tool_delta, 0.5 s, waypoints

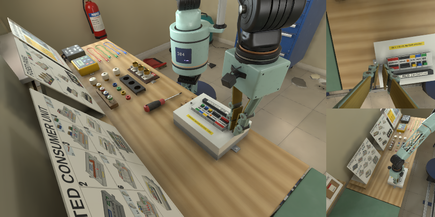R 189 442 375, 0 100 0, -36 0 93, 13. Base. Camera 534, -7 67 73, 100 10 0

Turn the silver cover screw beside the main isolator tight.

R500502500500500478487 B500500500
